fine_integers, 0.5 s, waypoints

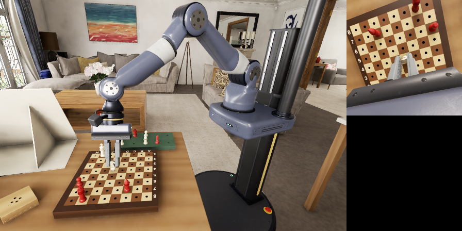R 669 134 838, 11 33 -94, 95 -31 1, 15. Base. Camera 683 601 1182, -38 -84 -39, -92 40 4
66879,13372,83756,-23505,-17148,-4251,1537,0,0,0

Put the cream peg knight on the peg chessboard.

66924,13296,82774,-23523,-17162,-4237,22,5,-16,4
